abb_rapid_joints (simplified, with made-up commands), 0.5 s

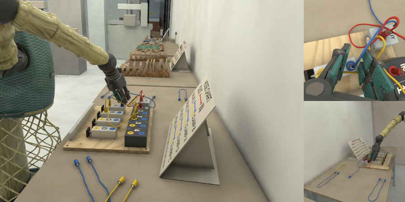R joints 140 52 31 130 -76 -31 2, 621 -176 97, 27 43 -86, 85 -53 0, 28. Torso joints 583. Base. Camera 748 -1374 501, 1 94 -33, 100 -1 3
MoveAbsJ [140.5,52.0,31.2,129.8,-76.3,-30.9,1.6], v10, fine, tool0;
g_MoveTo 28.1;
Set_torso [583.1];
Set_base [0.0,0.0,0.0];

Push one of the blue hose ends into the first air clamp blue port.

MoveAbsJ [147.2,51.8,31.1,130.9,-74.9,-36.6,10.6], v150, fine, tool0;
g_MoveTo 30.0;
Set_base [0.1,0.0,0.0];
